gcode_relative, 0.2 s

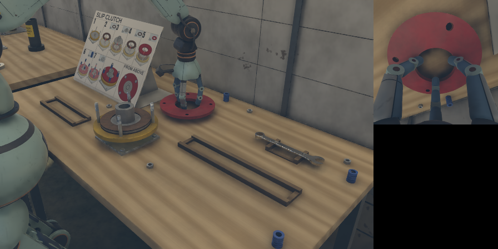R 541 -118 43, 5 3 -100, 86 51 6, 57, tips 0 -37 151, 31 18 152, -32 18 155. Base. Camera -210 -906 544, 60 64 -48, 72 -69 0

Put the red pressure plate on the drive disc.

G91 G1 X-2.2 Y-0.4 Z6.7 A0.0 B0.0 C0.0 S142.1
M100 (thumb) 0.0 -1.0 -0.5
